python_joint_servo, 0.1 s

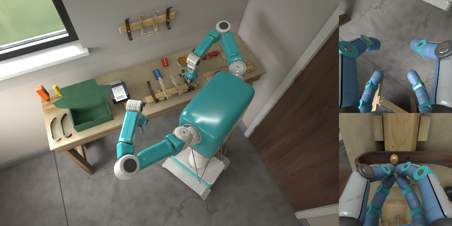R joints 84 63 -78 138 -90 81 -15, 308 -192 77, 0 0 -100, 29 -96 0, 7, tips 0 -11 123, 9 0 123, 0 10 123, -9 0 123. L joints 93 98 -70 136 -65 90 -56, 296 330 205, 0 0 -100, -42 -91 0, 56, tips 0 34 123, 35 0 123, 0 -35 123, -34 0 123. Torso joints 429. Base. Camera -170 663 1363, 29 -38 -88, -78 -62 1
right.servo_j([1.461, 1.099, -1.369, 2.400, -1.574, 1.408, -0.268])
right.gripper.move(0.007)
right.move_thumb(0.000, -0.011, 0.123)
right.move_index(0.009, 0.000, 0.123)
right.move_middle(0.000, 0.010, 0.123)
right.move_ring(-0.009, 0.000, 0.123)
left.servo_j([1.623, 1.716, -1.216, 2.379, -1.128, 1.573, -0.978])
left.gripper.move(0.056)
left.move_thumb(0.000, 0.034, 0.123)
left.move_index(0.035, 0.000, 0.123)
left.move_middle(0.000, -0.035, 0.123)
left.move_ring(-0.034, 0.000, 0.123)
torso.move(0.429)
base.move(0.000, 0.000, 0.000)

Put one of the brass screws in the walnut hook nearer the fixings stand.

right.servo_j([1.486, 1.231, -1.310, 2.420, -1.470, 1.431, -0.373])
right.gripper.move(0.020)
right.move_thumb(0.000, -0.017, 0.124)
right.move_index(0.016, 0.000, 0.123)
right.move_middle(0.000, 0.017, 0.123)
right.move_ring(-0.016, 0.000, 0.122)
left.servo_j([1.623, 1.714, -1.216, 2.380, -1.129, 1.573, -0.975])
left.move_thumb(0.000, 0.035, 0.123)
left.move_index(0.035, 0.000, 0.122)
